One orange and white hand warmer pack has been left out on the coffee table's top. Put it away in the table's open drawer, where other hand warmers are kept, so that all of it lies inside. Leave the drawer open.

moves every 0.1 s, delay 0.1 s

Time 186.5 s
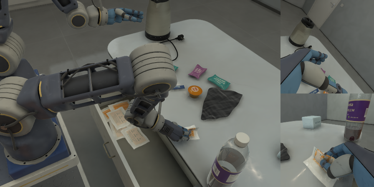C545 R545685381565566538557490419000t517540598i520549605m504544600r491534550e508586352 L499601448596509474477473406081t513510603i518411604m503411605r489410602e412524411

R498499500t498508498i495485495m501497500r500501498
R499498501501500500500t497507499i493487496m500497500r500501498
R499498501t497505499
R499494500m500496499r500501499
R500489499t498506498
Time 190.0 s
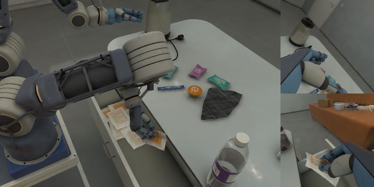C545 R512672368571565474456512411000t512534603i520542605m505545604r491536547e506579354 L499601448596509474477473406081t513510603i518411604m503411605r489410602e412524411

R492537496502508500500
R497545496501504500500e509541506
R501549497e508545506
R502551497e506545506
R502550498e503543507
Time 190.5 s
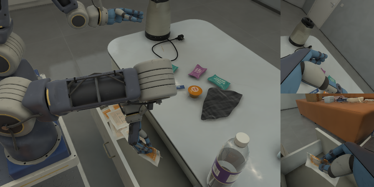C545 R510695366568566467447514416000t512534603i520542605m505545604r491536547e510598357 L499601448596509474477473406081t513510603i518411604m503411605r489410602e412524411

R502550498e500542509 Le499501500
R502548498e498540507
R501542498e497534505
R501534499e496529505
R501525499
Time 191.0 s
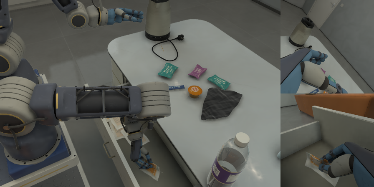C545 R511721365568566467447514416000t512533603i520542605m505545604r491536547e510621361 L499601448596509474477473406081t513510603i518411604m503411605r489410602e412524411

R500517499
R500513499
R500511500
R500506500
hold
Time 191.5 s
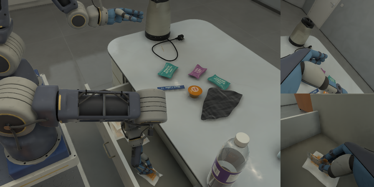C545 R511730364568566468447514416000t512533603i520542605m505545604r491536547e508630363 L499601448596509474477473406081t513510603i518411604m503411605r489410602e412524411

hold
hold
hold
Rt502506498i499497499m500499500r500500501
Rt501492500i501510501m500511501r500499504
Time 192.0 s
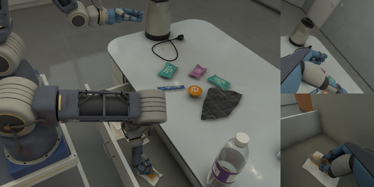C545 R512730364568566468447514416000t512533603i520542605m505545604r491536547e508630363 L499601448596509474477473406081t513510603i518411604m503411605r489410602e412524411

Rt501480501i501520501m500521502r500499506
Rt500477501i501522500m500522501r500500506
Rt500483501i500518499m500515500r500499504
Rt500492500m500506500r500499503
hold
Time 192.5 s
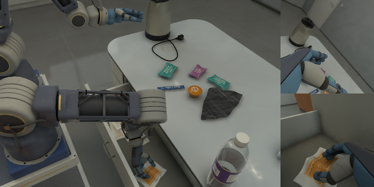C545 R512730364568566468447514416044t512511605i520566606m505568605r491535554e508630363 L499601448596509474477473406081t513510603i518411604m503411605r489410602e412524411

Rr500499501
hold
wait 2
R498493502
R496485505
R494474508
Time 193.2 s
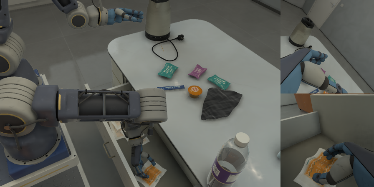C545 R511728365568566468447514416047t512510604i520569605m505569606r491534555e508629363 L499601448596509474477473406081t513510603i518411604m503411605r489410602e412524411

R493465511e504475499
R492456512
R492450511
R494448511e501461499
R495448510e500460496
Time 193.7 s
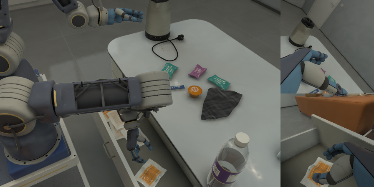C545 R507706371568566468447514416047t512510604i520569605m505569606r491534555e510613364 L499601448596509474477473406081t513510603i518411604m503411605r489410602e412524411

R495447509e497460498
R495448509e496460496
R495452508e494464497
R496458507e491462502
R497469505e489465508
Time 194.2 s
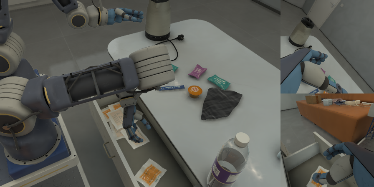C545 R504678376568566468447514416047t512510604i520569605m505569606r491534555e508591362 L499601448596509474477473406081t513510603i518411604m503411605r489410602e412524411

R498479503e491476506
R499490501
hold
R500499500
hold
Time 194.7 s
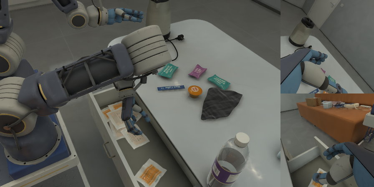C545 R504671377568566468447514416047t512510604i520569605m505569606r491534555e505581364 L499601448596509474477473406081t513510603i518411604m503411605r489410602e412524411

hold
hold
hold
hold
hold
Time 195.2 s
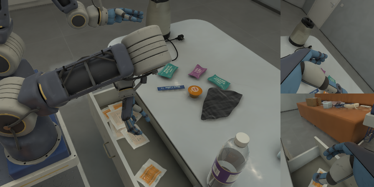C545 R504671377568566468447514416047t512510604i520569605m505569606r491534555e505581364 L499601448596509474477473406081t513510603i518411604m503411605r489410602e412524411

done
